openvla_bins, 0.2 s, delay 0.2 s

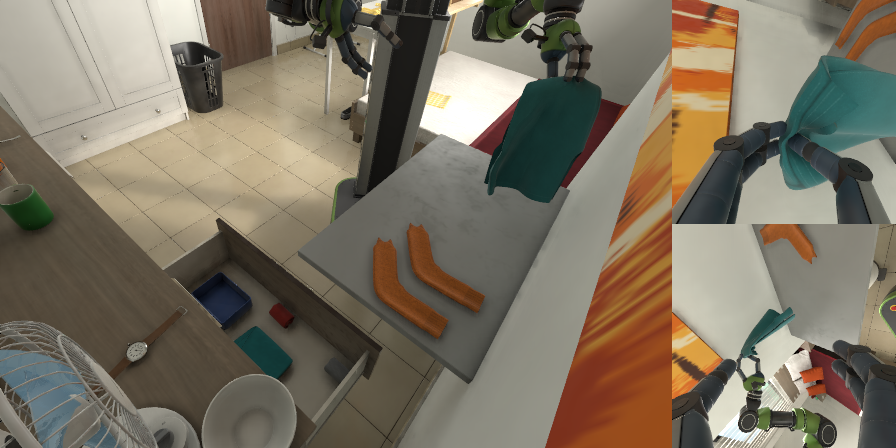R 91 -360 707, 76 56 33, -42 3 91, 105, tips 0 -61 146, 12 60 147, -12 60 147. L 489 -304 685, -7 90 -43, -5 42 90, 1, tips 0 13 142, 12 -5 146, -12 -7 146. Base. Camera 1487, 7 -68 -73

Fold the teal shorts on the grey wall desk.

128 128 128 128 128 128 213 128 128 128 128 128 128 128 128 128 128 128 128 128 128 128 1 128 128 128 128 128 128 128 128 128 128 128 128
